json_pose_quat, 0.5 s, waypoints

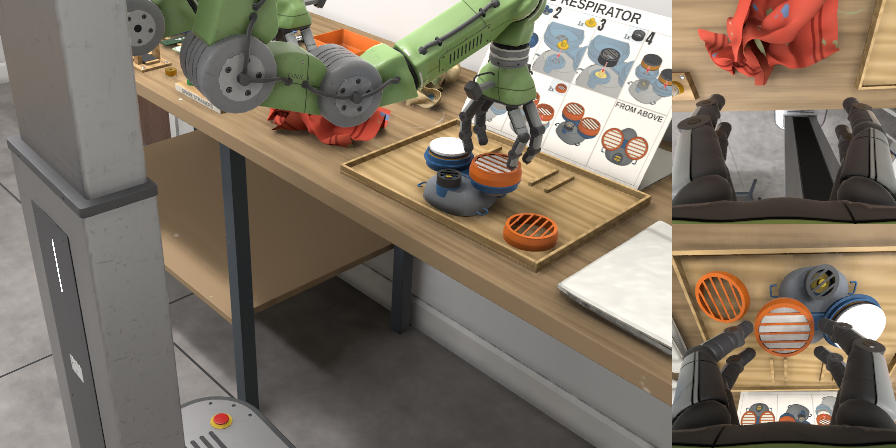R 479 -271 112, 0 0 -100, -8 100 0, 71, tips 18 -42 147, 18 46 148, -18 45 147, -18 -45 147. L 358 153 146, 0 0 -100, 0 -100 0, 126, tips 18 74 147, 18 -74 147, -18 -74 147, -18 74 147. Base. Camera -506 -1108 716, 53 68 -51, 79 -61 0
{"right": {"position": [0.479, -0.271, 0.112], "rotation": [0.000, 0.039, -0.999, -0.002], "gripper": 0.071, "thumb": [0.018, -0.042, 0.147], "index": [0.018, 0.046, 0.148], "middle": [-0.018, 0.045, 0.147], "ring": [-0.018, -0.045, 0.147]}, "left": {"position": [0.358, 0.153, 0.146], "rotation": [0.000, 1.000, 0.000, 0.000], "gripper": 0.126, "thumb": [0.018, 0.074, 0.147], "index": [0.018, -0.074, 0.147], "middle": [-0.018, -0.074, 0.147], "ring": [-0.018, 0.074, 0.147]}, "base": [0.000, 0.000, 0.000]}

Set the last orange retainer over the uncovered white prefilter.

{"right": {"position": [0.479, -0.273, 0.115], "rotation": [0.001, 0.048, -0.999, -0.001], "gripper": 0.076, "thumb": [0.018, -0.047, 0.146], "index": [0.018, 0.047, 0.147], "middle": [-0.018, 0.047, 0.146], "ring": [-0.018, -0.047, 0.146]}, "left": {"position": [0.357, 0.153, 0.146]}}
